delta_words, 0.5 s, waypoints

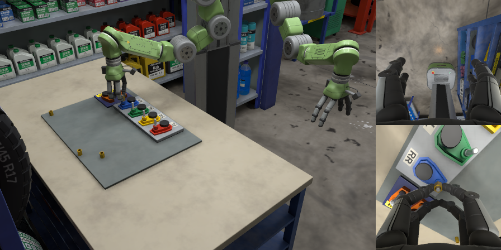R -302 749 1346, 0 100 0, -16 0 -99, 10, tips 18 -13 146, 18 13 146, -18 6 143, -18 -5 143. L 533 749 1176, 0 100 0, -86 0 -51, 126, tips 18 74 147, 18 -74 147, -18 -74 147, -18 74 147. Base. Camera 826, -1 55 83, 100 1 0

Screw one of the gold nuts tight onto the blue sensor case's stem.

R right 14 down 1 away 15 cw 68 close 10t500512494i500482491m500491495r500510494 L right 0 tipaway 0 B500500500
